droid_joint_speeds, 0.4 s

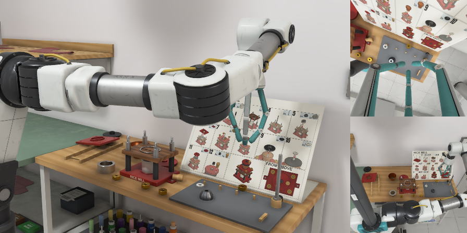R joints 96 87 -73 87 -91 109 -79, 424 -560 183, 0 0 -100, -21 -98 0, 22, tips 0 -17 199, 15 8 199, -15 8 199. Torso joints 321. Base. Camera -531 -906 471, 83 50 -22, 52 -85 2

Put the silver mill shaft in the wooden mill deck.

[0.01, -0.04, 0.08, -0.47, -0.17, 0.06, -0.40, 0.87, 0.000, 0.000, 0.000, 0.000, 0.000, 0.000, 0.000, 0.000, 0.000, 0.000, 0.000, 0.000, 0.000]
